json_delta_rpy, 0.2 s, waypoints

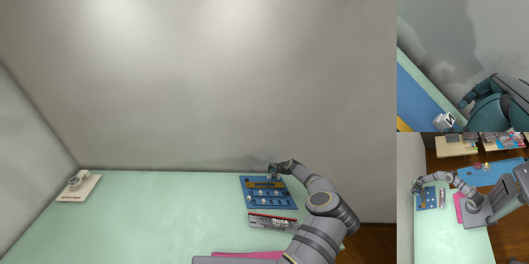R 601 -268 855, 0 0 -100, 100 3 0, 21, tips 13 16 105, 13 62 106, 6 36 62. Base. Camera 28 161 1577, 81 3 -58, 3 -100 0

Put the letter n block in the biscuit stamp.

{"arm": {"position": {"x": -1.1, "y": -0.1, "z": -10.3}, "grip": 0.15, "thumb": {"thumb_x": 0.0, "thumb_y": 6.0, "thumb_z": 0.0}, "index": {"index_x": 0.0, "index_y": -6.0, "index_z": 0.0}, "middle": {"middle_x": 0.0, "middle_y": 0.7, "middle_z": -0.7}}, "base": {"forward": 0.2, "left": -0.1, "turn_left": 0.0}}
